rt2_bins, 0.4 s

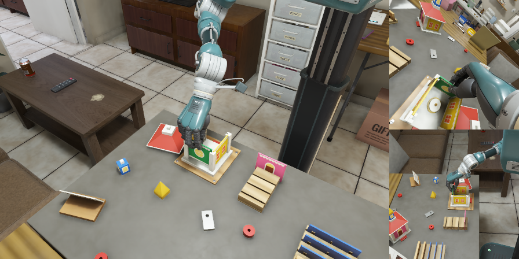R 400 -104 846, 2 6 -100, 95 31 4, 0, tips 15 40 125, 22 55 126, 4 54 125, -10 40 67, -21 39 60. Base. Camera 782 314 1425, -48 -55 -68, -75 67 -1

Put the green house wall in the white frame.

0 128 128 121 128 128 128 255 128 128 128 128 128 128 128 128 128 128 128 128 128 128 128 128 128 128
